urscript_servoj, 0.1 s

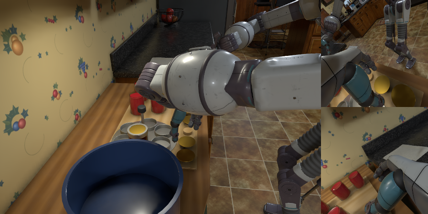R joints 80 48 -84 127 3 -65 144, 667 -11 124, 42 70 -58, 86 -51 0, 78, tips 21 9 153, 29 107 154, 6 107 154. L joints 96 81 -90 101 123 -78 -100, 510 453 76, 1 -2 -100, 37 93 -2, 78, tips 21 -9 153, 34 -107 155, 9 -108 155. Torso joints 495. Base. Camera 312 1083 551, 36 -79 -50, -92 -40 -4
servoj([1.3914, 0.8395, -1.4725, 2.2236, 0.0456, -1.1290, 2.5197]) # right
rq_move(88) # right
set_thumb([0.021, 0.009, 0.153]) # right
set_index([0.029, 0.107, 0.154]) # right
set_middle([0.006, 0.107, 0.154]) # right
servoj([1.6680, 1.4134, -1.5771, 1.7702, 2.1551, -1.3594, -1.7514]) # left
rq_move(88) # left
set_thumb([0.021, -0.009, 0.153]) # left
set_index([0.034, -0.107, 0.155]) # left
set_middle([0.009, -0.108, 0.155]) # left
set_torso([0.495])
set_base([0.000, 0.000, 0.0000])

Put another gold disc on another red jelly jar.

servoj([1.3909, 0.8399, -1.4726, 2.2244, 0.0447, -1.1285, 2.5202]) # right
rq_move(89) # right
set_index([0.030, 0.107, 0.154]) # right
servoj([1.6529, 1.3951, -1.5821, 1.7729, 2.1436, -1.3919, -1.7997]) # left
set_thumb([0.022, -0.008, 0.153]) # left
set_middle([0.009, -0.107, 0.155]) # left
